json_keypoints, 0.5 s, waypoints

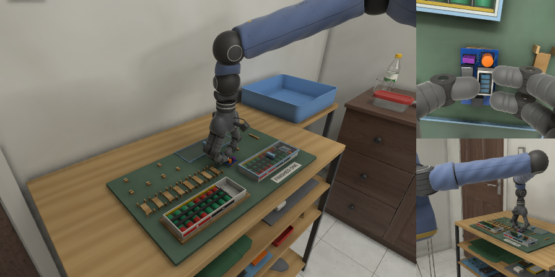R 761 -240 31, 0 -1 -100, -1 100 -1, 11, tips 0 -18 158, 15 16 160, -15 16 160. Base. Camera 288 308 520, 61 -61 -50, -70 -71 1
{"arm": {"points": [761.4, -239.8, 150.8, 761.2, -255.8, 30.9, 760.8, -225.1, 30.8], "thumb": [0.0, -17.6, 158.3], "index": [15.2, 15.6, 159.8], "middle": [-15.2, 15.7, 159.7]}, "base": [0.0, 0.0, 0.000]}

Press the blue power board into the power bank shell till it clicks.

{"arm": {"points": [762.0, -241.1, 150.6, 761.2, -251.3, 30.7, 761.0, -231.3, 30.6], "thumb": [0.0, -5.4, 152.8], "index": [15.2, 5.5, 154.9], "middle": [-15.2, 5.6, 156.0]}}
